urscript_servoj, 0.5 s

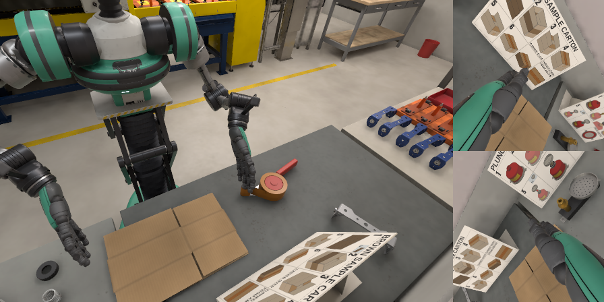R joints 17 66 -24 118 64 -41 116, 505 -184 284, 35 90 -25, 67 -43 -61, 30, tips 55 104 74, 26 143 97, 5 154 102, -17 145 98, -40 122 87. L joints 8 24 -2 121 44 -71 99, 501 140 283, 35 -90 -25, -66 -43 61, 30, tips 55 -104 74, 27 -143 97, 5 -154 102, -18 -145 97, -40 -123 85. Torso joints 408. Base. Camera 877 -98 796, -60 38 -70, 48 87 7
servoj([0.2925, 1.1450, -0.4168, 2.0656, 1.1245, -0.7069, 2.0307]) # right
rq_move(177) # right
set_thumb([0.055, 0.104, 0.074]) # right
set_index([0.026, 0.143, 0.097]) # right
set_middle([0.005, 0.154, 0.102]) # right
set_ring([-0.017, 0.145, 0.098]) # right
set_little([-0.040, 0.122, 0.087]) # right
servoj([0.1351, 0.4200, -0.0408, 2.1142, 0.7734, -1.2341, 1.7346]) # left
rq_move(176) # left
set_thumb([0.055, -0.104, 0.074]) # left
set_index([0.027, -0.143, 0.097]) # left
set_middle([0.005, -0.154, 0.102]) # left
set_ring([-0.018, -0.145, 0.097]) # left
set_little([-0.040, -0.123, 0.085]) # left
set_torso([0.408])
set_base([0.000, 0.000, 0.0000])

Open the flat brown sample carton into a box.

servoj([0.1943, 1.0428, -0.5205, 1.8779, 1.0747, -0.5161, 1.8553]) # right
rq_move(176) # right
set_thumb([0.056, 0.104, 0.074]) # right
set_middle([0.004, 0.154, 0.102]) # right
set_little([-0.040, 0.124, 0.084]) # right
servoj([-0.0050, 0.3646, -0.0971, 1.9461, 0.7274, -0.9758, 1.5750]) # left
rq_move(174) # left
set_thumb([0.055, -0.103, 0.074]) # left
